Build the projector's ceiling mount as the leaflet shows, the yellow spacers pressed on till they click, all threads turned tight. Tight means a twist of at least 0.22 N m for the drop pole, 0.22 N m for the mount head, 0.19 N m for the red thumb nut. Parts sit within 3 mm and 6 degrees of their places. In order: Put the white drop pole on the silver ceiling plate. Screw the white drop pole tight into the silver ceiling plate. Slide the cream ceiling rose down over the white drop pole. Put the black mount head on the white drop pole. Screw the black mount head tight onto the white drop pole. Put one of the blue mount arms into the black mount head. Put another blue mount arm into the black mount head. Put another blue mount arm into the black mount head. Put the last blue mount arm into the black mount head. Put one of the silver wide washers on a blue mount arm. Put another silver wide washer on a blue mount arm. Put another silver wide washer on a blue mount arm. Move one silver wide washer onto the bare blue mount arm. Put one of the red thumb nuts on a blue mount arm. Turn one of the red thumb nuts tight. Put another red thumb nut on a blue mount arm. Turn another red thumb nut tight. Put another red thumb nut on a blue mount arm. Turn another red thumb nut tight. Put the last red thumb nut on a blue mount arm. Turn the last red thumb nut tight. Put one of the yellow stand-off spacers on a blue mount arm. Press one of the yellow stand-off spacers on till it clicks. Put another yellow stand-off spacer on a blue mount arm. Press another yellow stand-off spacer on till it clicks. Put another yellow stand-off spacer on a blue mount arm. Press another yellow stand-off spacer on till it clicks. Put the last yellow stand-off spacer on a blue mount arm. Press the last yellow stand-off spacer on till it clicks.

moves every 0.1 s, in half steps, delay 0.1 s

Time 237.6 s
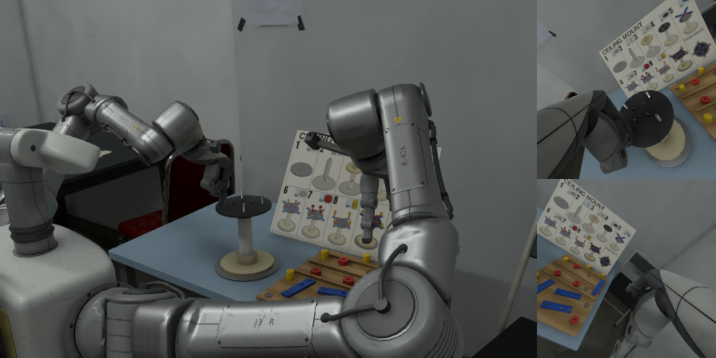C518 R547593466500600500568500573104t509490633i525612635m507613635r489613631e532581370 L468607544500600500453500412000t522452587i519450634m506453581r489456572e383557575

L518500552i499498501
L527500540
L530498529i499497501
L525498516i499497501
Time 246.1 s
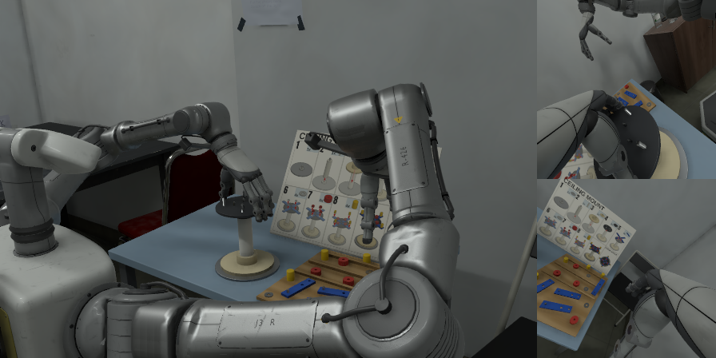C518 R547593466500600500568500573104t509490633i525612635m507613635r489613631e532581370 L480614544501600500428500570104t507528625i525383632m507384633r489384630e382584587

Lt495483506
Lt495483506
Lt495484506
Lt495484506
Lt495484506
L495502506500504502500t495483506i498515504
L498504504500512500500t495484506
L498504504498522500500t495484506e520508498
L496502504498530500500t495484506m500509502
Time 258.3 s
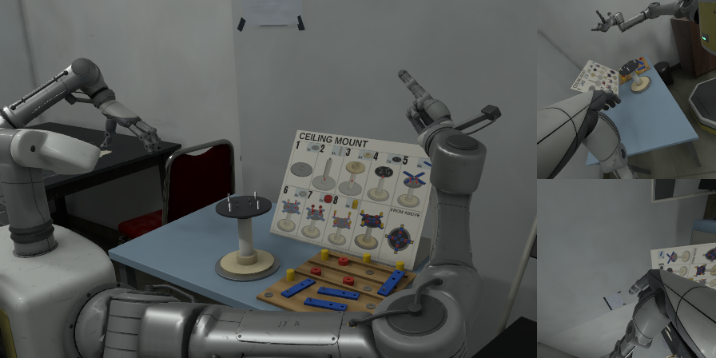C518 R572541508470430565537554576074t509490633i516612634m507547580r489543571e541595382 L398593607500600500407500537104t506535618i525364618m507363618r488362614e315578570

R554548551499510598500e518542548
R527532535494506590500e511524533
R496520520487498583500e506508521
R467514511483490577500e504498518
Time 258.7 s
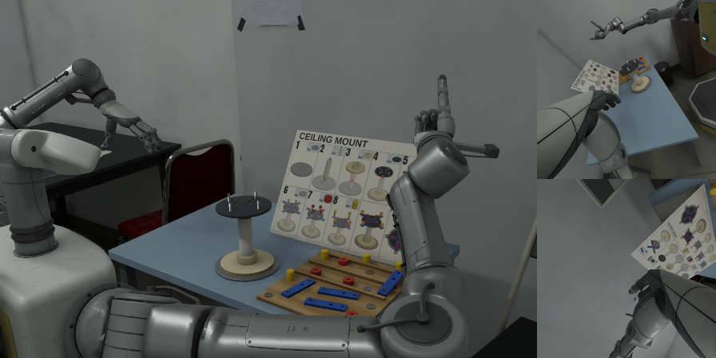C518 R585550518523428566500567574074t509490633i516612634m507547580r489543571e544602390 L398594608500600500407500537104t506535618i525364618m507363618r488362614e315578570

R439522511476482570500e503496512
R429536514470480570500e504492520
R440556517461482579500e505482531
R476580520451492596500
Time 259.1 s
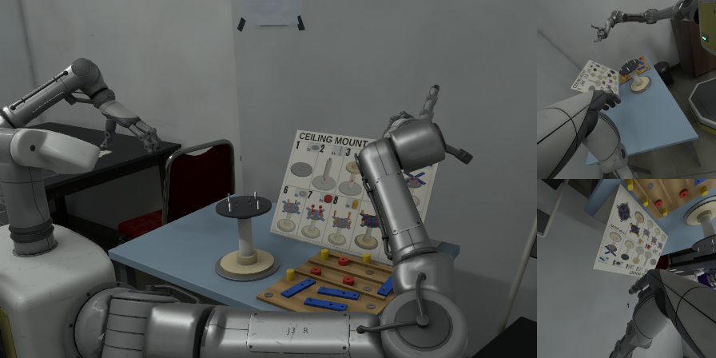C518 R574557521545460580456568559074t509490633i516612634m507547580r489543571e545602392 L398594608500600500407500537104t506535618i525364618m507363618r488362614e315578570

R508594519444506608500
R521594510442518609500
R514582499443526601500e504460573
R497562488444528589500e498456564
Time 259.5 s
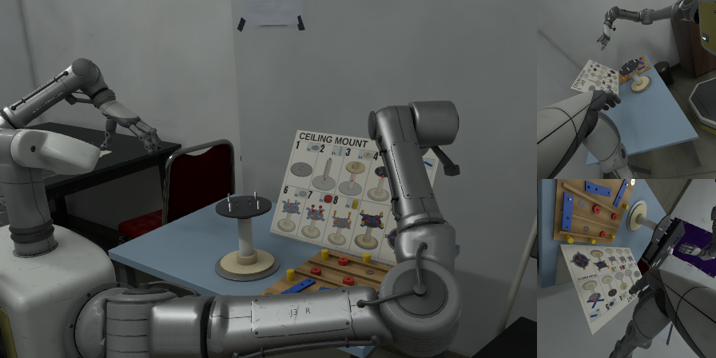C518 R575579525553530579417536543074t509490633i516612634m507547580r489543571e546597403 L398594608500600500407500537104t506535618i525364618m507363618r488362614e315578570

R484542480447526578500e495456558
R476526476450524568500e493460556
R472514475453522556500e491462551
R472504473458520548500e492466547
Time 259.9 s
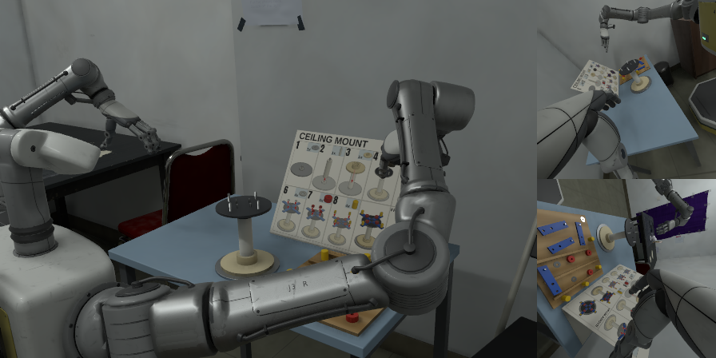C518 R571590520535579550414506550074t509490633i516612634m507547580r489543571e545588414 L398594608500600500407500537104t506535618i525364618m507363618r488362614e315578570

R474496476464518539500e491470537
R478492476469514531500e491474533
R480490480474510526500e489478529
R483492484480508518500
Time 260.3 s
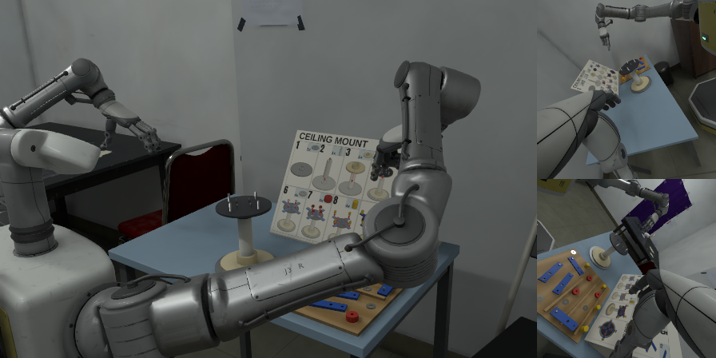C518 R565590514515596525420497560074t509490633i516612634m507547580r489543571e544581421 L398594608500600500407500537104t506535618i525364618m507363618r488362614e314578570

R489494489487506511500
R495496492493504505500
hold
hold
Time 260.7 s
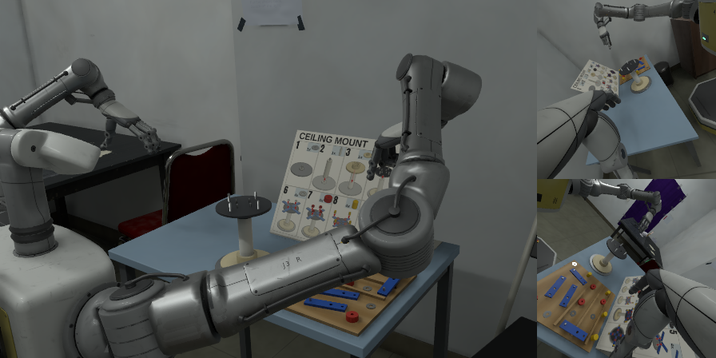C518 R563589512509598516422496563074t509490633i516612634m507547580r489543571e543579424 L398594608500600500407500537104t506535618i525364618m507363618r488362614e315578570

hold
hold
hold
hold
R500498496
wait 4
R498516498t500503501i500495502
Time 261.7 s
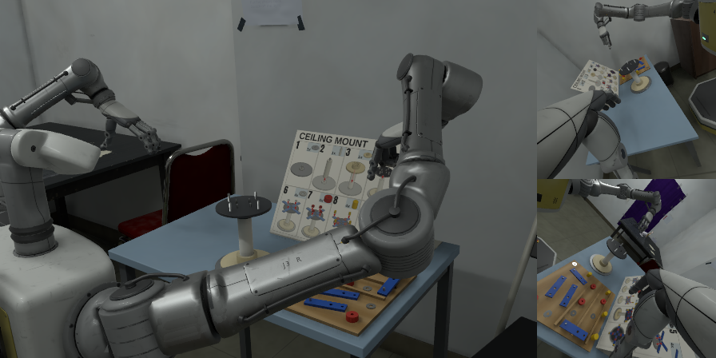C518 R563589512509598517422496563074t509490633i516612634m507547580r489543571e543579424 L398594608500600500407500537104t506535618i525364618m507363618r488362614e315578570

R498536498t501506501i500492501
R500562498t501509501i500489501
R500580496t502510500i500493499
R500600496t501509500i500495499e512548473
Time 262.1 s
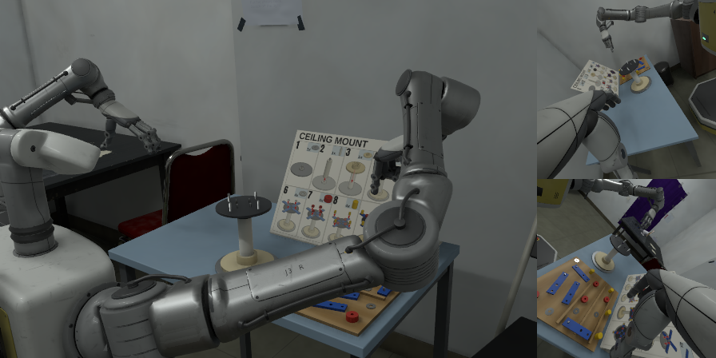C518 R563599512509598516422497563060t510498634i516600637m507547580r489543571e544583421 L398594608500600500407500537104t506535618i525364618m507363618r488362614e315578570

R498610496t502509498i500495499e511546471
R498614498t502509495i500492496
R498612498t502509492i500490492
R500604498t502509490i500491490
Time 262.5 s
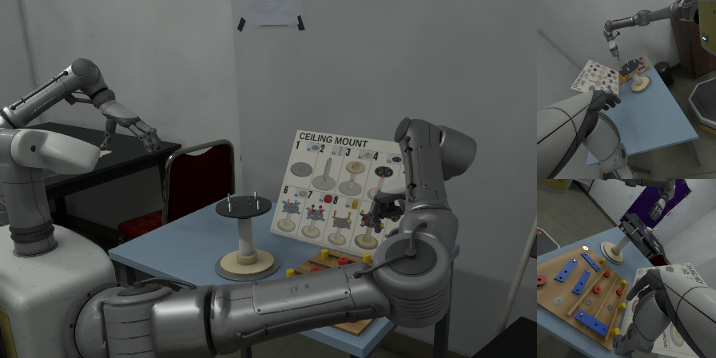C518 R563621512509598516422496563042t512511631i516591633m507547580r489543571e546592415 L398594608500600500407500537104t506535618i525364618m507363618r488362614e315578570

R500588498502498500500t502509493i500491492
R498566498t502510496i501491496
R498544498i501491499
R498522498t501505500i501495500
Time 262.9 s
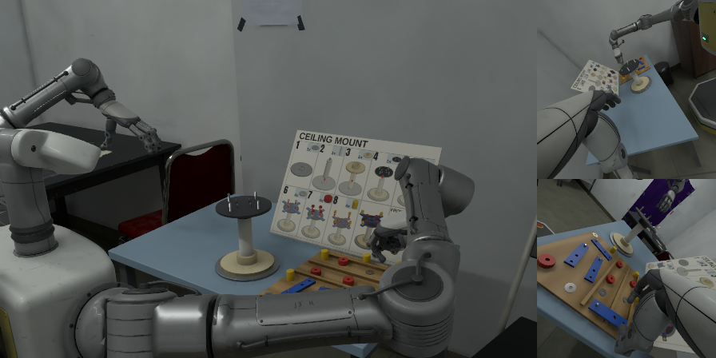C518 R563638512509598517422496562024t515523622i517578624m507547580r489543571e547602412 L398594608500600500407500537104t506535618i525364618m507363618r488362614e314578570

Ri500495500e501498506
Rt500503500i500496500
Rt500503500
Ri500497499
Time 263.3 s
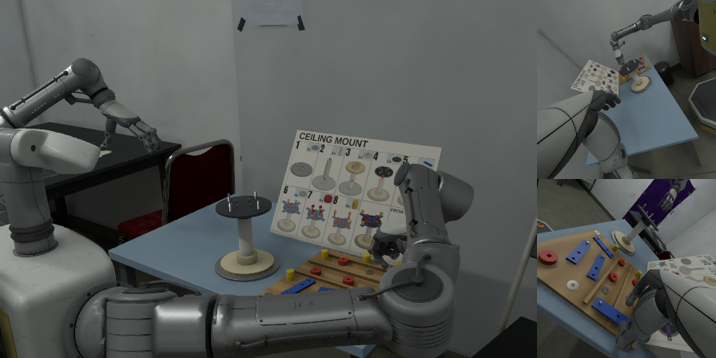C518 R563640512509598517422496562016t516527622i518572624m507547580r489543571e547602411 L398594608500600500407500537104t506535618i525364618m507363618r488362614e314578570

Rt501509498i502490497m500500498r500500498
Rt500501500i500499500m500500501r499500500
Rt500500501i500503501m500500501r500500501
Ri499505501
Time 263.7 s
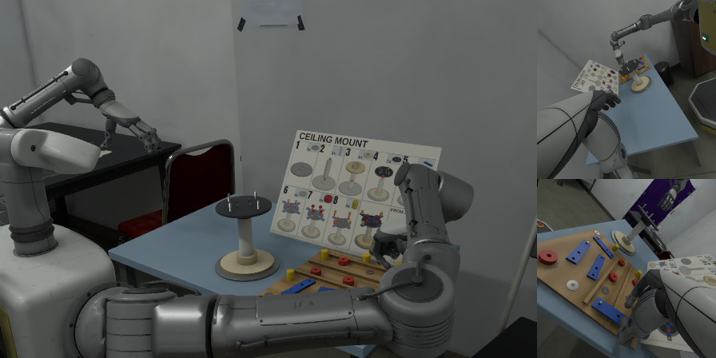C518 R563640512509598517422496562010t517532622i518568623m507547580r489543571e547602411 L398594608500600500407500537104t506535618i525364618m507363618r488362614e314578570

Rt500499500
R498500498
R498514498
R496526498
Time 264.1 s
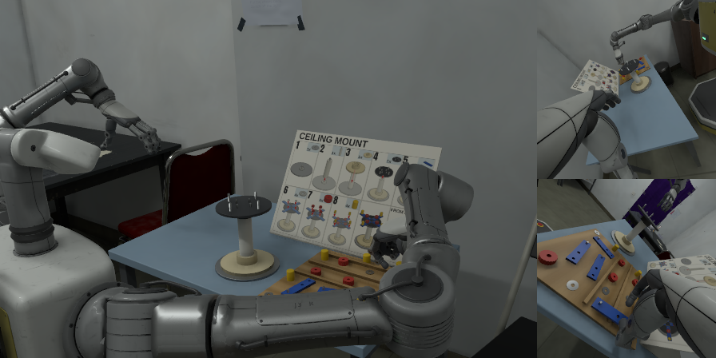C518 R563641512509598517422496562013t516530622i518571623m507547580r489543572e547602411 L398594608500600500407500537104t506535618i525364618m507363618r488362614e314578570

R498530498
R498522498t500502500i500499500
R498512498t501505500i501496500
R498504498
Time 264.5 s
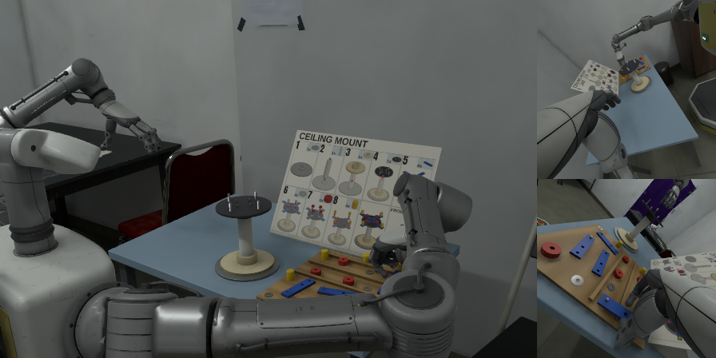C518 R563646512508598517422496562012t516531622i518571623m507547580r489543572e547605411 L398594608500600500407500537104t506535618i525364618m507363618r488362614e314578570

Rt501505500i500496500
Rt501505500i500496500
Rt500502500i500495500
Rt500505498i500495498m500500499r500500499
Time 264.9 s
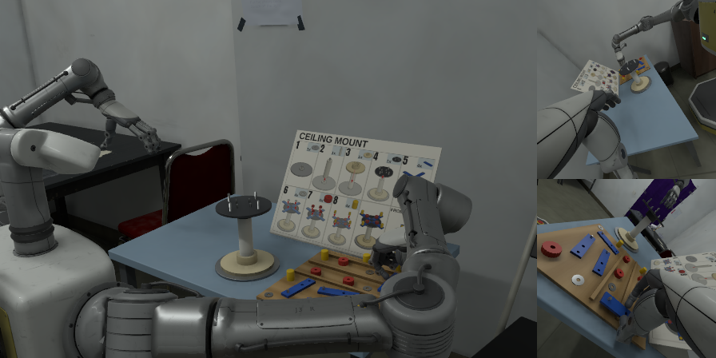C518 R563647512509598517422496562005t517536623i518567624m507547580r489543572e547605410 L398594608500600500407500537104t506535618i525364618m507363618r488362614e314578570

Rm500500497r500500497
Rt501507498i501494498
Rt501508498i501493497m500500497r500500497
Rt501509498i502492497m500500497r500501497
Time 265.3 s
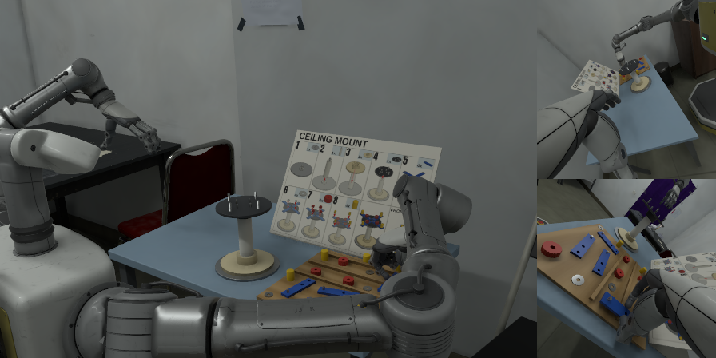C518 R563647512509598517422496562005t517535623i518567624m507547577r489543568e547605410 L398594608500600500407500537104t506535618i525364618m507363618r488362614e314578570

Rt501509497i502491496m500500497
Rt501510497m500500497r500501498
Rt501511496i501490495r500501498
Rt501512496i501489495m500501498r500501498
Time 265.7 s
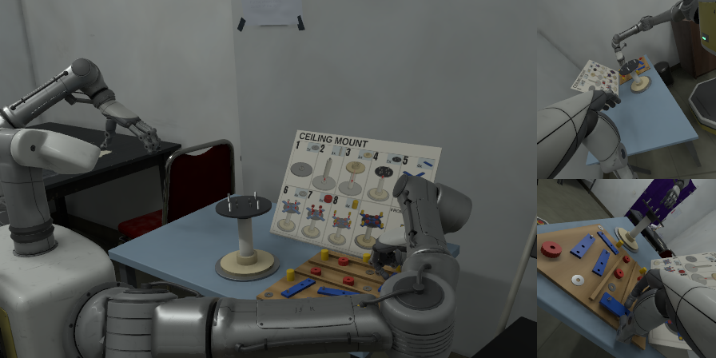C518 R563646512509598517422496562005t517536623i519567624m507547573r489545566e547605410 L398594608500600500407500537104t506535618i525364618m507363618r488362614e314578570

R500496500t501512496i502488495m500501498r500500498
R496480500t501513495i502487494r500500498
R488460501t501514495m500500498
R465438507498502498500t501514495i502486494r500501498
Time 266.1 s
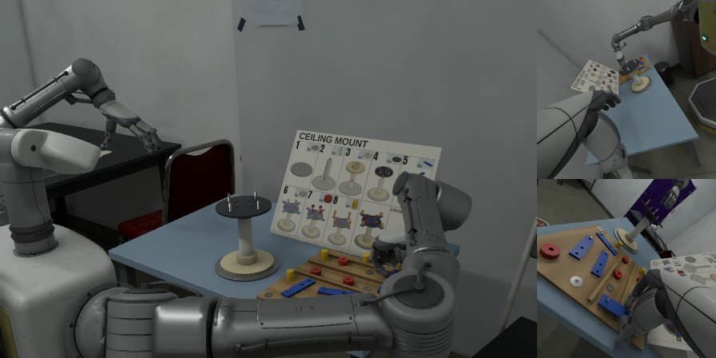C518 R562644512509598517422496562006t517536623i518567624m507548571r489545563e547605411 L398594608500600500407500537104t506535618i525364618m507363618r488362614e314578570

R438426515496502496500t501510497i502490496m500500498e497462508
R418416521495502493500t501508497i502492496m500501498r499501498e496450518
R408414524495500493500t501508497
R403416526497500494500t500508497
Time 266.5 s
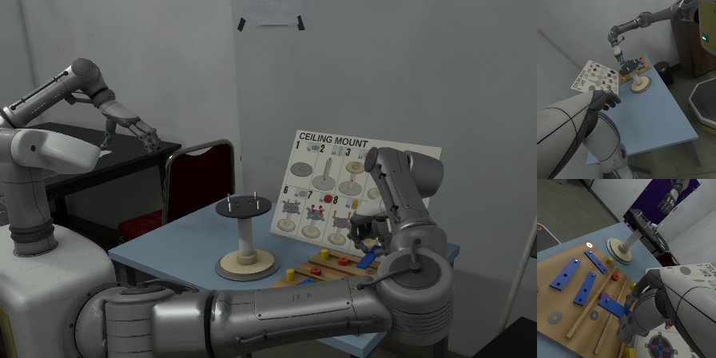C518 R550629516513598514423501563006t517536623i519567624m507549568r489546561e547597412 L398594608500600500407500537104t506535618i525364618m507363618r488362614e314578570

R401418525495502493500t501510497i501491496
R399424525495502493500t501508497i501492497
R393430527495502493500t501508497e487450551
R389438528495500493500t501508497e483448557
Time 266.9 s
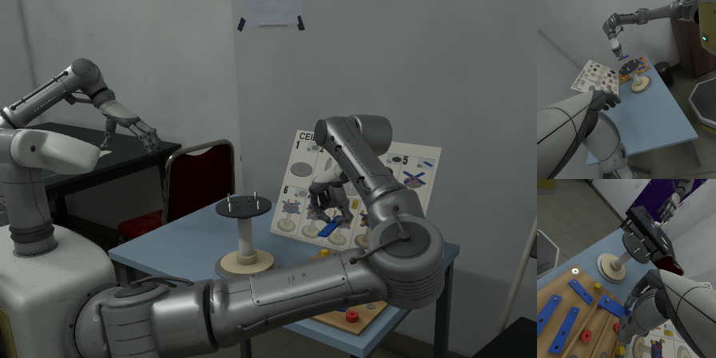C518 R529613522518598510424507564006t517536623i519567624m507549568r488547560e545588419 L398594608500600500407500537104t506535618i525364618m507363618r488362614e315578570

R385444530495500493500t501508497
R381456530495502493500t501508497
R379466530495502492500t501508497
R379478531495502493500t501508497
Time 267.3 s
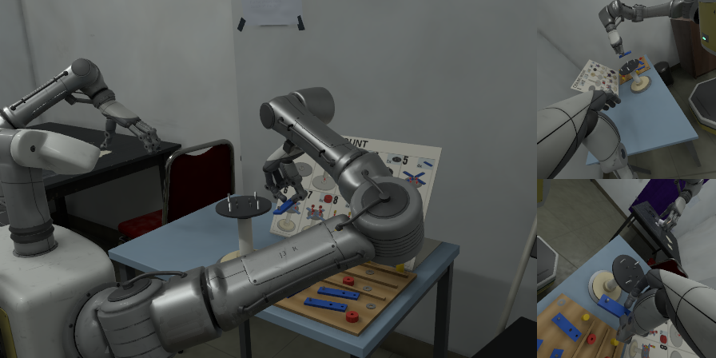C518 R505603528524597505425515564006t517536623i519567624m507549568r488547560e541577431 L398594608500600500407500537104t506535618i525364618m507363618r488362614e315578570

R379488531497500494500e463462579
R385496528496500496500e461466573
R398500523498500498500t501509497i501490496
R428510516500500498500t501511496i501489495
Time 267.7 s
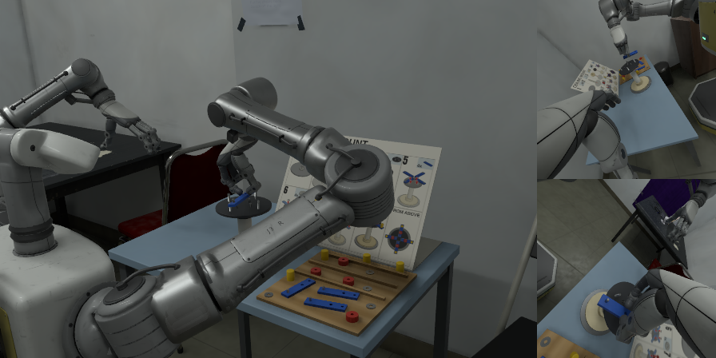C518 R481600535528596501426521564006t517536623i519567624m507549568r488547560e534569447 L398594608500600500407500537104t506535618i525364618m507363618r488362614e315578570

R457514508t501509497i501490496m500500499
R482510502t501508497i502492496
Rt501508497
Rt500508497
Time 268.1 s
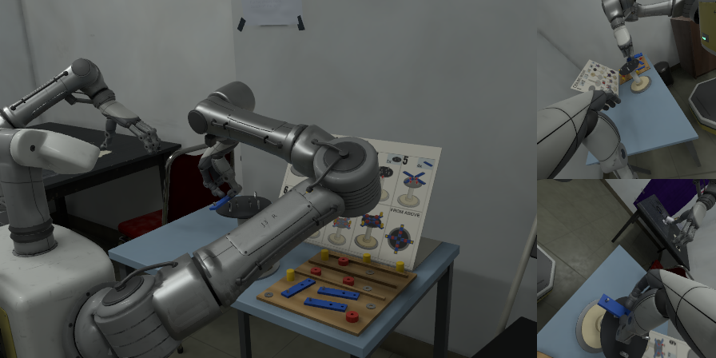C518 R473603537529596501426522564006t517536623i519567624m507549567r488547560e530568454 L398594608500600500407500537104t506535618i525364618m507363618r488362614e315578570

Rt501508497
hold
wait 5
R500500498498500502500
R502502498493504507500
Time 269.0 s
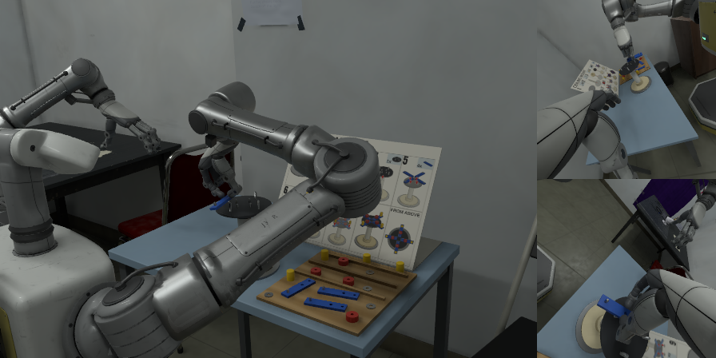C518 R473603537529596501426521564006t517536623i519567624m507549567r488547560e530568454 L398594608500600500407500537104t506535618i525364618m507363618r488362614e315578570

R502504498489506511500
R502504498485508515500
R502504498485508515500
R502504498491504509500
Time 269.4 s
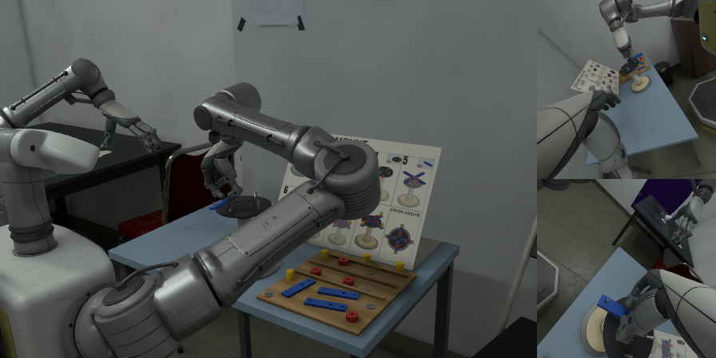C518 R473604537522597493427521565006t517536623i519567624m507549567r488547560e530569456 L398594608500600500407500537104t506535618i525364618m507363618r488362614e315578570

hold
R500500496500500500500
R500500496
R502502496
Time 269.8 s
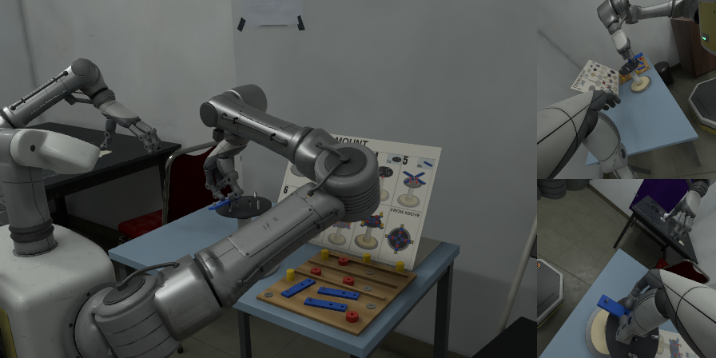C518 R473605537518598489428521566006t517536623i519567624m507549567r488547560e530570456 L398594608500600500407500537104t506535618i525364618m507363618r488362614e315578570

hold
R503500494502500502500
R503498494505500507500
R505498494511500513500
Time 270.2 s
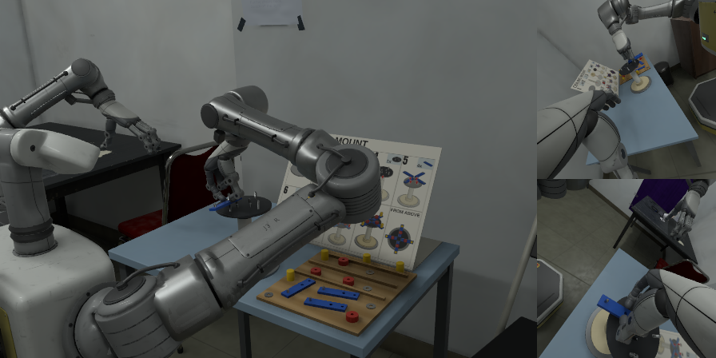C518 R473605537517598489427519566006t517536623i519567624m507549567r488547560e531571456 L398594608500600500407500537104t506535618i525364618m507363618r488362614e315578570

R505500494516500520500
R505502492518500524500e529536464
R505502492516500523500i500491496
R505506494511500517500
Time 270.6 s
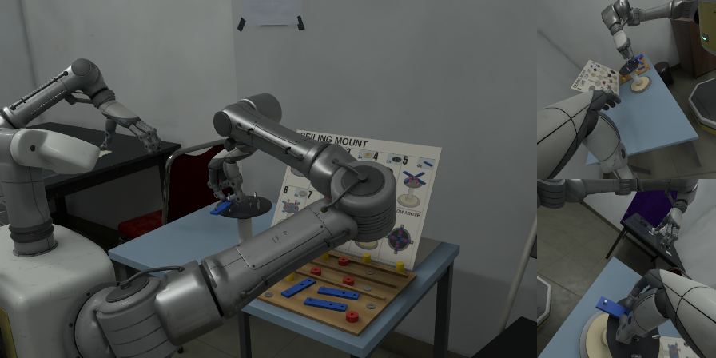C518 R474606536503600500426502567002t518538622i520563622m507549567r488547560e536576450 L398594608500600500407500537104t506535618i525364618m507363618r488362614e315578570

R500510496507500509500t500507498
R498498498500500500500t500508498i500497499
Rt500508498
Rt501509497i501496499
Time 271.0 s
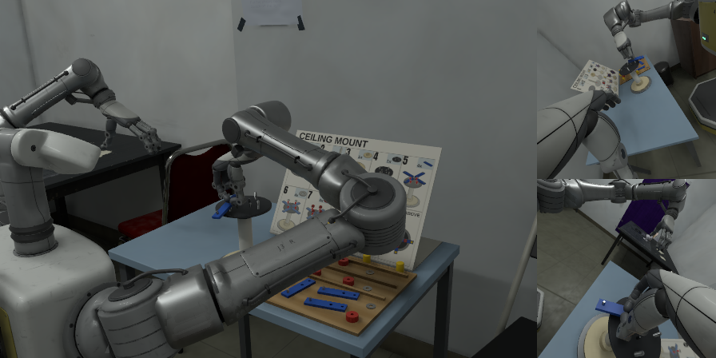C518 R474606536498600504426496567000t518540621i520557620m507549567r488547560e538580446 L398594608500600500407500537104t506535618i525364618m507363618r488362614e314578570

R498500500t501509497
Rt501510497
Rt501510497i500498499
Rt501511496i500496498
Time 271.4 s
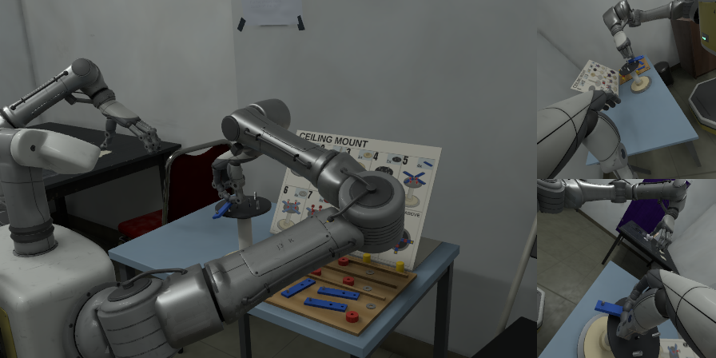C518 R474606536498600504426496567000t518542621i521555620m507549567r488547560e538579446 L398594608500600500407500537104t506535618i525364618m507363618r488362614e315578570

R496494500t501512496i501495498
R496486500t501512496i501495498
R494482501497500494500t501511496i501496499m500500499r500501499
R494484501491500487500t501503499i500500501m500501497r500501498
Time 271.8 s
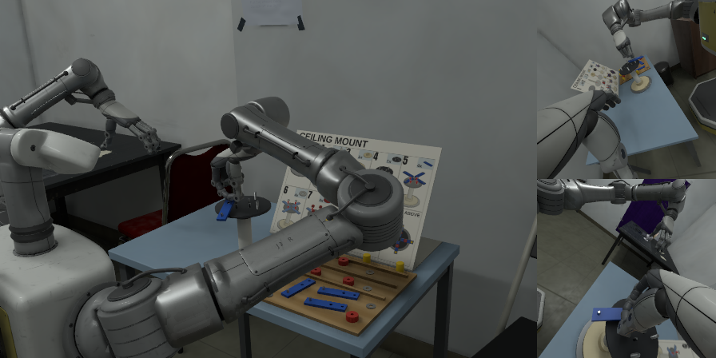C518 R474604536499600503426497567000t519545621i520556621m507549567r488547560e538579447 L398594608500600500407500537104t506535618i525364618m507363618r488362614e314578570

R492490503482500476500t500499501i499503503m500498513r501497511
R490496505477500468500t500500501i499501503r501496512
R490498503482500474500t500498500i499503501
Rt501504498i500497498m500501502r500500502
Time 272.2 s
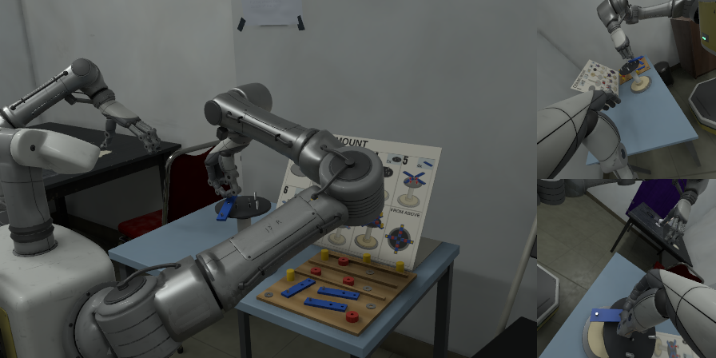C518 R473603537516598490427518566000t518543623i520558624m507546578r489543570e532571455 L398594608500600500407500537104t506535618i525364618m507363618r488362614e314578570

Rt502510496i502492495m500500497r500500497
Rt503515494i503487493
Rt502510496i502491495m500500497r500500497
Rt501503499i497497498m500500497r500500497
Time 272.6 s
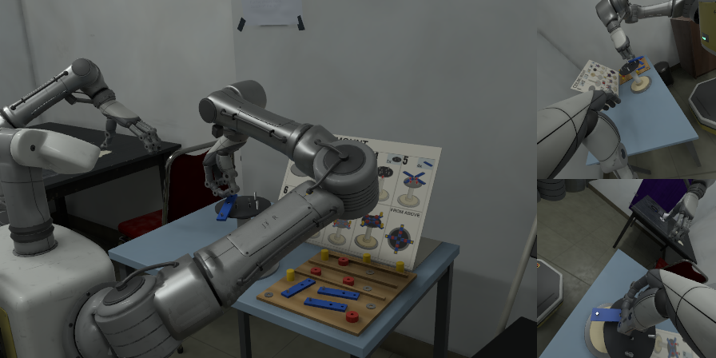C518 R473603537518598489428521566000t519547621i526556622m507547576r489543568e530569457 L398594608500600500407500537104t506535618i525364618m507363618r488362614e315578570

Rt500498500i494502500m500500497r500500497
Rm500500497r500500497
Rm500501498r500501498
hold
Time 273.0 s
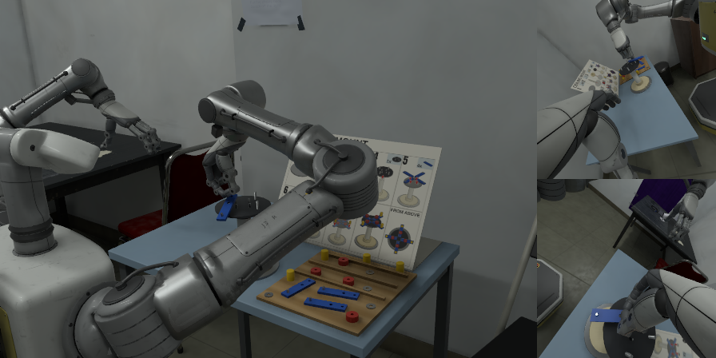C518 R473603537518598489428521566000t519545621i520559623m507547573r489544564e530569457 L398594608500600500407500537104t506535618i525364618m507363618r488362614e315578570

Rt501506498i501494497m500500501r500501501
Rt502511496i502489494m500500499r500501500
Rt502512495i502489494r500501499
Rt501504498i501496497m500500501r500500501
Rt499491500i499508500m500499506r500499505
Rt497482502i497516502m500499508r500498507
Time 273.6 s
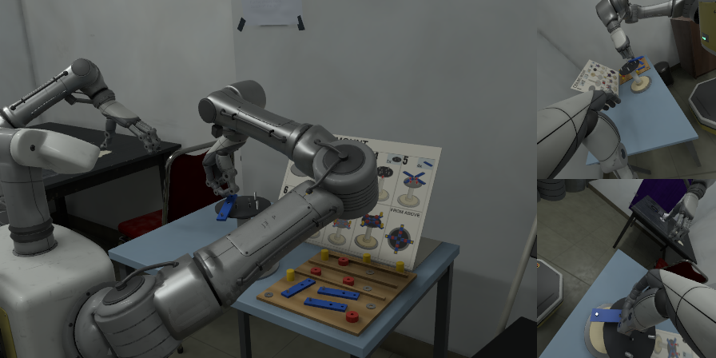C518 R473603537518598489428521566000t519547621i521558622m507548572r489545564e530569457 L398594608500600500407500537104t506535618i525364618m507363618r488362614e315578570

Rt497483502i497515502m500500506
Rt498490501r500500503
Ri500502500
Ri500499500
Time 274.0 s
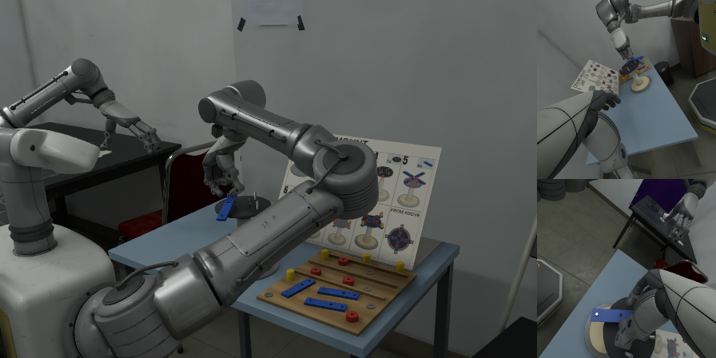C518 R473603537518598489428521566015t516529622i518573624m507547580r489543571e530569457 L398594608500600500407500537104t506535618i525364618m507363618r488362614e315578570

Rt500501500
hold
hold
Ri500499500
hold
Rt500501500i500499500
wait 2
R500500496508488501500
R501500494518474502500
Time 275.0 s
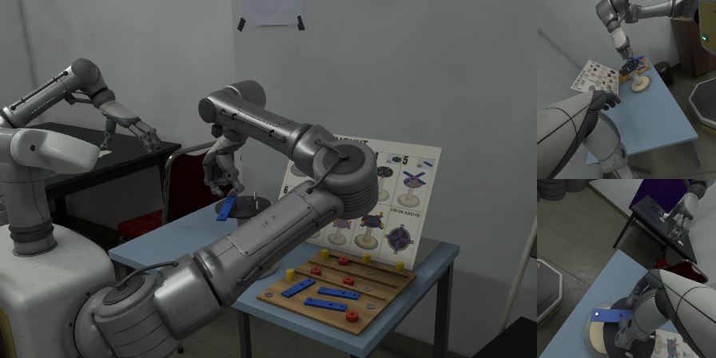C518 R473603537518598489428521566013t516530622i518572624m507547580r489544571e530569457 L398594608500600500407500537104t506535618i525364618m507363618r488362614e315578570

R501500490524468502500
R503500488524468502500e522528478
R503500490524468500500
R501500492524466500500
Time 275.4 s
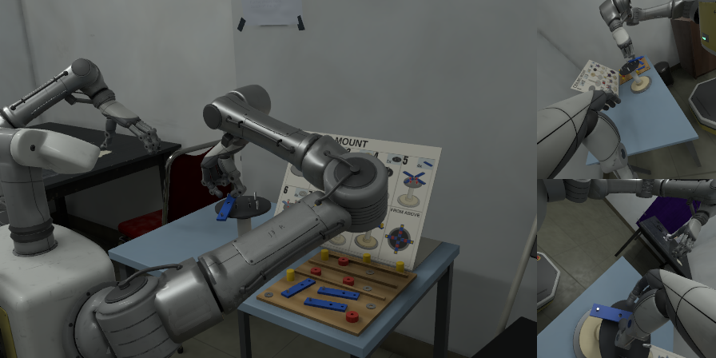C518 R473603537518598507416511552013t516530622i518572624m507547580r489544571e534574453 L398594608500600500407500537104t506535618i525364618m507363618r488362614e315578570

R501502492524466502500
R503504492522470502500
R503510492516480501500
R501516494508490501500
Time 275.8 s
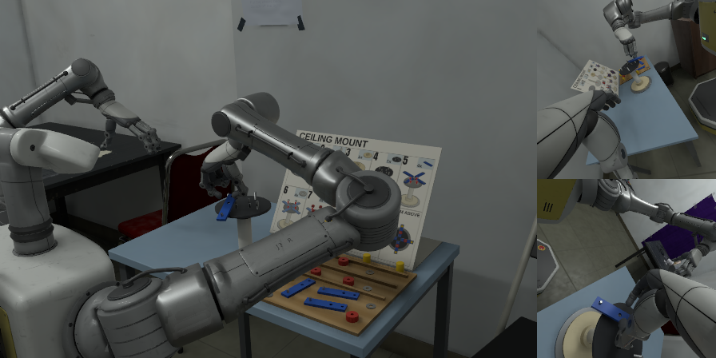C518 R473603537513595527406504533013t516530622i518572624m507547580r489544571e538581449 L398594608500600500407500537104t506535618i525364618m507363618r488362614e314578570

R500518496502496500500
R500514498
hold
R500502496
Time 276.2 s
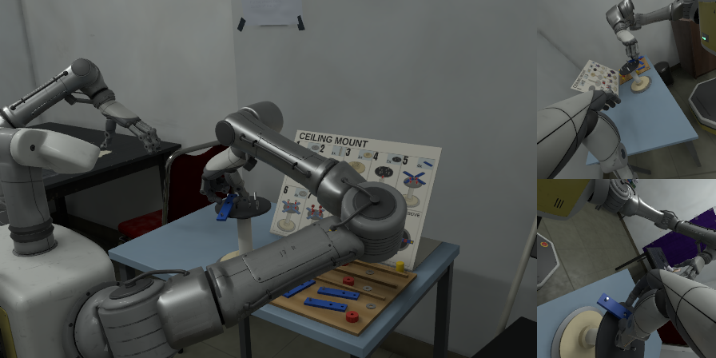C518 R473607536512594531404502528013t516530622i518572624m507547580r489544571e539585448 L398594608500600500407500537104t506535618i525364618m507363618r488362614e314578570

Rt500502500i500498500
Rt501505500i501495500
hold
Rt501505500i501495500
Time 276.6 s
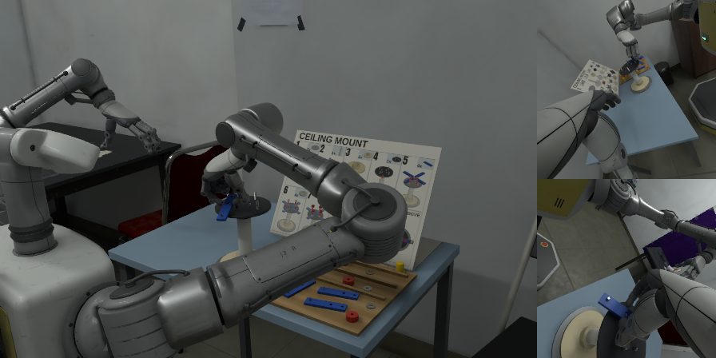C518 R473607536512594531404502528008t517533622i518568624m507547580r489544571e539585448 L398594608500600500407500537104t506535618i525364618m507363618r488362614e314578570

Rt500501500i500499500
Rt500505499i500495498m500500499r500500499
R500500498t500505498m500500497r500500497
Rt501506498i501495498
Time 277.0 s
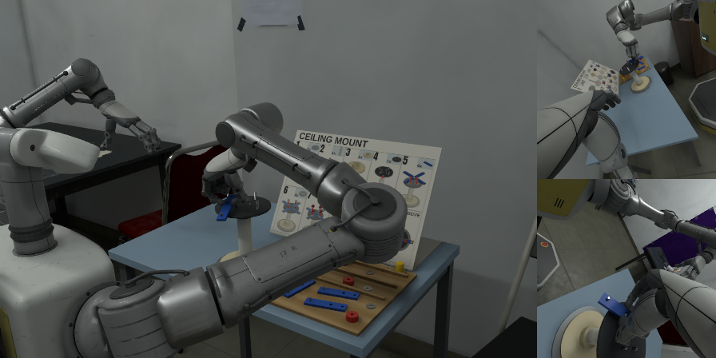C518 R473607536512594531404502528006t517535622i518567624m507547579r489544571e539585448 L398594608500600500407500537104t506535618i525364618m507363618r488362614e315578570

Ri501495498m500500497r500500497
Ri501494498
Rt501507498i501493497m500500498r500501498
Rt501508498m500500498r500501498
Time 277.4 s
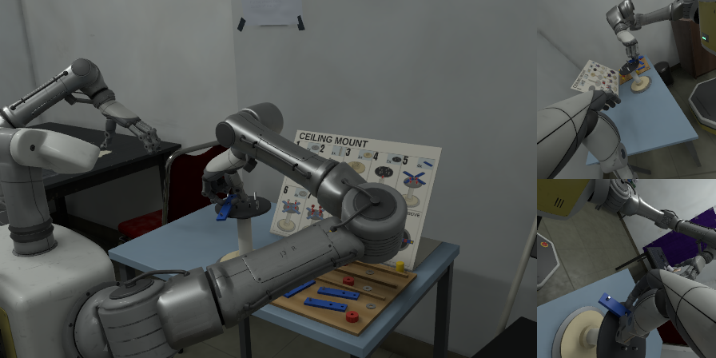C518 R473607536512594531404502528006t517535622i519566624m507547576r489544567e539585448 L398594608500600500407500537104t506535618i525364618m507363618r488362614e315578570

Rt501509498i501492497m500500498
Rt500510497i501491496m500500498r500500498
Rt501510497m500501498
Rt501511496i502490496m500501498r500500498
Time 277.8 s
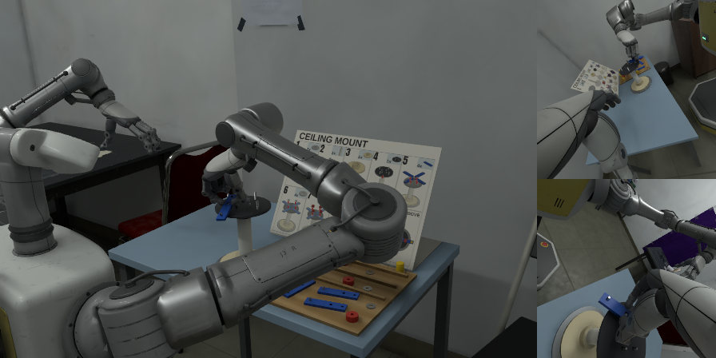C518 R473607536512594531404502528006t517535622i518566624m507547573r489545565e539585448 L398594608500600500407500537104t506535618i525364618m507363618r488362614e315578570

Rt501512496i502489495m500500498
Rt501513496i502488495m500500498r500501498
Rt501514495i502487494
Rt501514495m500501498
